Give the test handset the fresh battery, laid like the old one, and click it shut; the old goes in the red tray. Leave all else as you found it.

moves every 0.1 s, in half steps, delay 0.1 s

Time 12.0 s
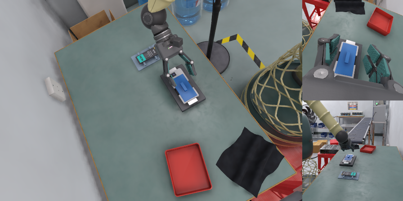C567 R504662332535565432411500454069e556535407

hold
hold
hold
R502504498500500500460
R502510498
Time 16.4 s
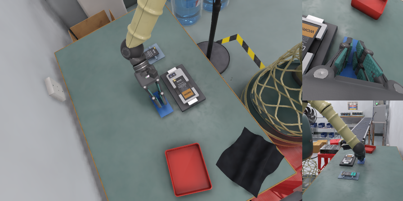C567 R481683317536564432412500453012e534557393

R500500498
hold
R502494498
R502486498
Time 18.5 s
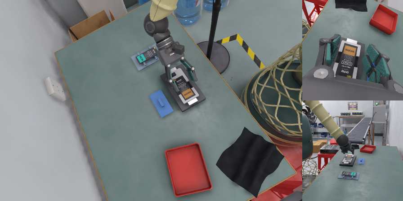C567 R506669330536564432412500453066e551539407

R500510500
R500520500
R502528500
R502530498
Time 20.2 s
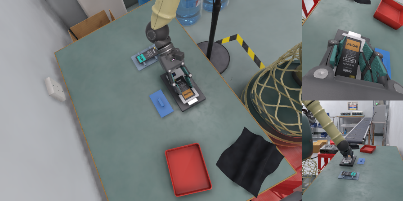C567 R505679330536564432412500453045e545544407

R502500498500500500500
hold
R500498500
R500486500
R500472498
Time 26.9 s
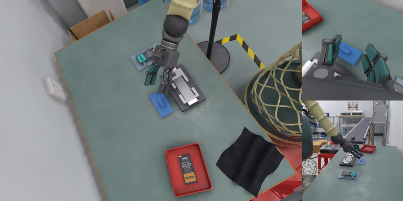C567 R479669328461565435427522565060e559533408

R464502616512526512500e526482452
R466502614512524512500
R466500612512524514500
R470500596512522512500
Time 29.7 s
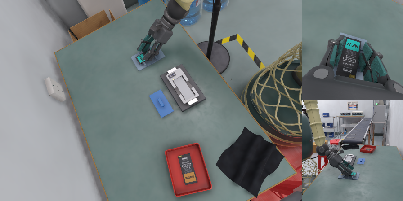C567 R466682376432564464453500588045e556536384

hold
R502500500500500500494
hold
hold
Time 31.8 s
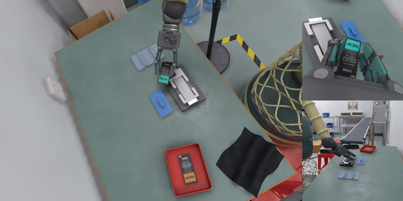C567 R489671344481565426402492518045e561530401

R550500454500440494500
R550498458500442492500
R548498460502444492500
R544500462502448492500e478524452
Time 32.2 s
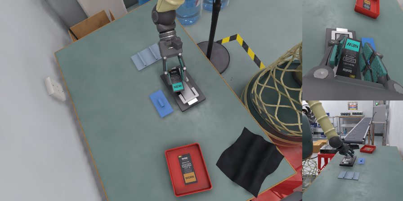C567 R500671335516565426403496476045e558533393

R530508472500462494500e476524464
R516516484500480496500
R508522496500492498500
R504524498
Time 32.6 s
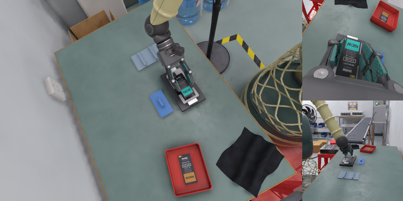C567 R505673330535565432411500454045e554537385

R502516498
hold
hold
hold
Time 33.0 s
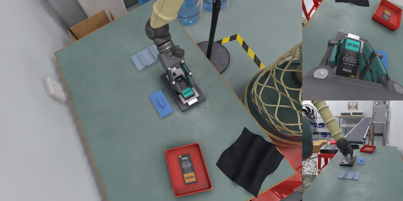C567 R505676330536564432411500454045e552539384

R500504498
R500510500
R502512500
R502510498
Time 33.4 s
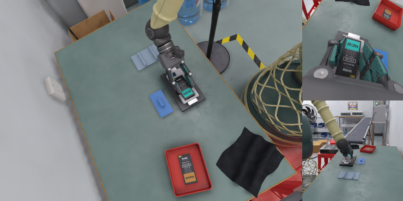C567 R505677330536564432411500454045e552539384

R502508498500498500500
R500508498
R500508498
hold
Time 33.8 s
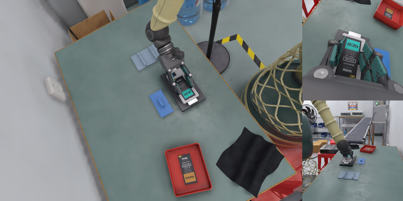C567 R505679330536564432412500453045e550541384

hold
R502502500500500500515
hold
hold
hold
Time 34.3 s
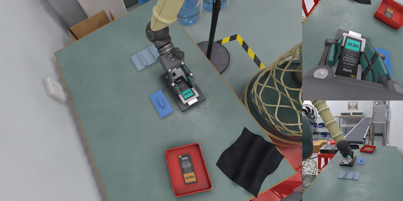C567 R505679331536564432412500453059e550541385

R502498498
R500494498
R500486498
R500472498
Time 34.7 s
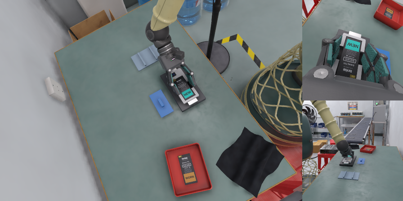C567 R505678330536564432412500453060e550541385

R498462496500500500504
R480464486
R456476474e494510482
R430494460e472530470
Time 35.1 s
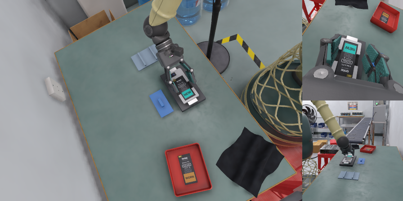C567 R504671329536564432412500453064e553538385

R420508452e456544470
R424512454e456546476
R438512462
R458506474500502502500
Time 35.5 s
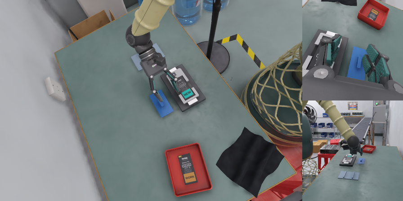C567 R488672321537564433412501452064e547545377

R474504484
R488502492
hold
hold
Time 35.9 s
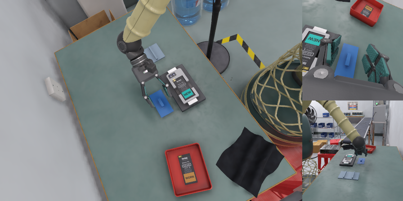C567 R481673317536565433412500453064e543549375

hold
R502504500500500500466
R502510500
R500520500
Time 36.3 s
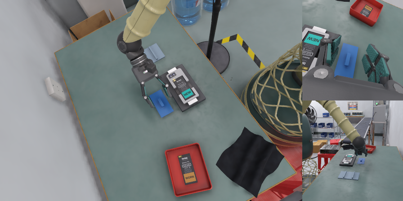C567 R481673317536564433412500453064e543550375

R500528498
R500532498
R500530500
R500526500
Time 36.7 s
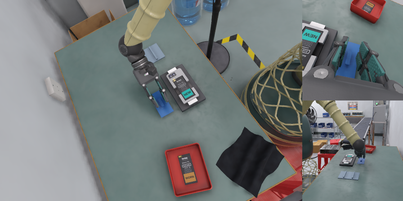C567 R481678317536564433412500453030e541553375

R500520500
R502512498e494508498
hold
hold
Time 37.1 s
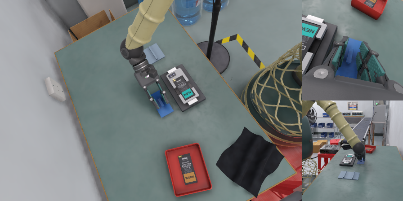C567 R481683317536564432412500453030e539555375

R500500500500500500470
R500500500
hold
hold
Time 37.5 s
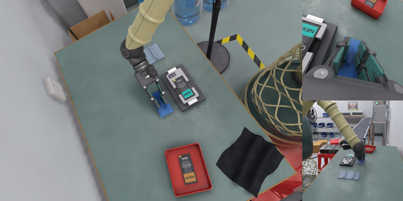C567 R481683317536564432412500453012e539555374

hold
hold
R502494498
R502486498
R502470500
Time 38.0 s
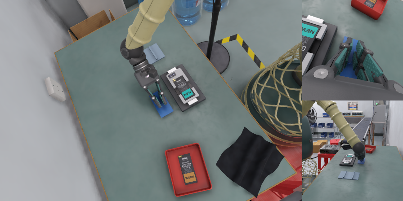C567 R481682317536564432412500453012e539555374

R502458500
R510450504
R524452510
R546462522e536458520
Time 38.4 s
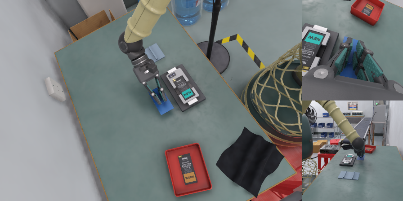C567 R483673318536564432412500453012e543550376

R566476534500500500500e540456524
R580490540e538458532
R582498542e534462534
R568506536e524474526
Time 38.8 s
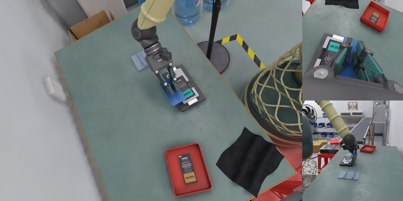C567 R497669325535564432411499454012e552540381

R548512524502498500500e510488518
R524522512
R508526504
R502520500
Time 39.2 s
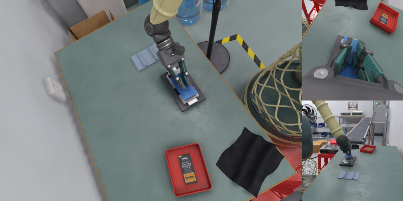C567 R506672330535565433412500453012e555536384

hold
hold
hold
R500504498
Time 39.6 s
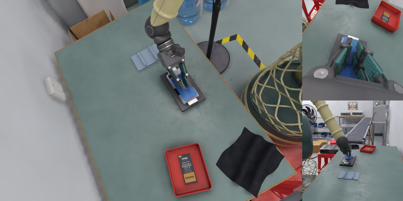C567 R506673330536565433412500453012e554537384

R500508498
R500510498
R500510498
R502508500
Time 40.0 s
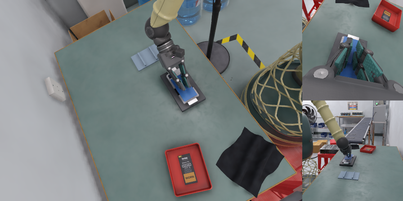C567 R505674330536565433412500453012e553538384

R502508500
R500508498
R500510498
R500512498
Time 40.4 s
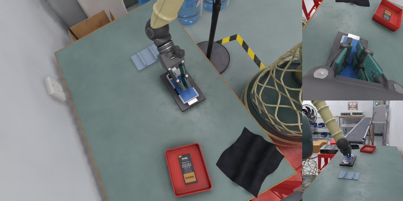C567 R506676330536564432412500453012e552539385

R500516498
hold
hold
R500508498
R500504498502502500520
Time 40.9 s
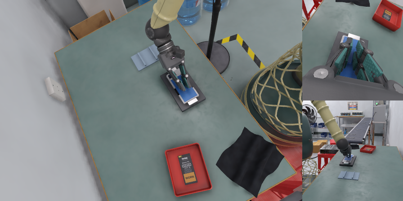C567 R506676330536564432412500453012e551539385

hold
hold
hold
R502500498
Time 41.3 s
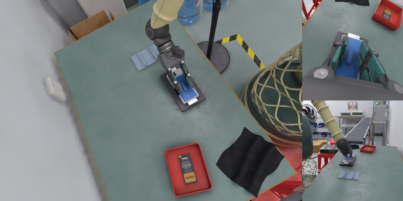C567 R505676330535565432411500454031e552539385

R502494498
R502486498
R500470498e516486500
R498454502500500500540e526480502
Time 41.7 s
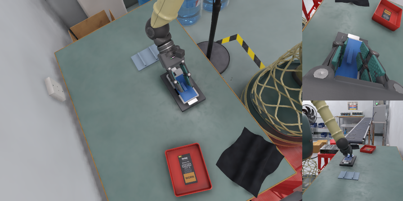C567 R506675330535565432411500454032e553538385

R492434514500498500540e534472514
R486420528500500500540e538468524
R484420534500500500532e534470526
R486436530e526478524
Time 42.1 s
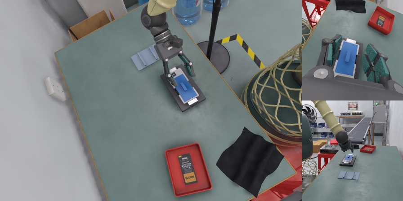C567 R504661334535565432411500454071e561532386

R488456520e514488518
R492474512e506494514
R498488504e500500510
Re496502508
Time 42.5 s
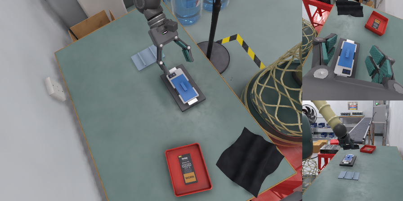C567 R501651339535565433411500454080e566528389

hold
hold
hold
hold
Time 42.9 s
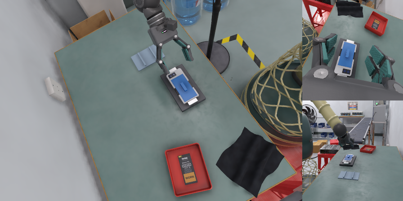C567 R501650339535565433411500454080e566528390

hold
hold
hold
hold
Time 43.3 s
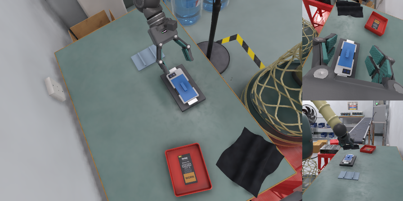C567 R501650339535565433411500454080e566528390

done
